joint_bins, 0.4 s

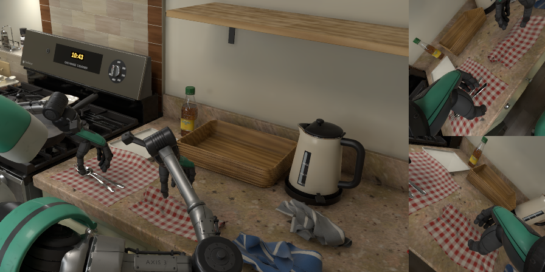R joints 81 52 -54 119 -118 87 -130, 515 -139 1003, 0 5 -100, 99 17 1, 42, tips 15 19 124, 21 76 125, 4 77 125, -13 78 122, -28 79 109. L joints 107 56 -81 122 81 -77 46, 466 108 1002, -11 0 -99, -92 38 11, 48, tips 15 -16 124, 21 -78 125, 4 -80 125, -13 -80 122, -28 -82 109. Torso joints 201. Base. Camera -308 -752 1638, 77 48 -42, 54 -84 4

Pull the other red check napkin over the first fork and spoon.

140 82 109 128 107 148 164 103 128 132 128 128 125 128 128 126 128 128 126 128 128 127 128 128 172 127 147 116 140 131 105 128 122 128 128 131 128 128 129 128 128 130 128 128 130 128 128 128 128 128
